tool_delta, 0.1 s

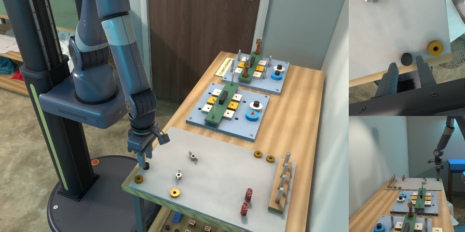R -88 704 672, 0 100 0, -42 0 -91, 34. Base. Camera 1531, 0 62 79, 100 -1 0

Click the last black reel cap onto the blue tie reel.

R501499519499500500500 B500500500
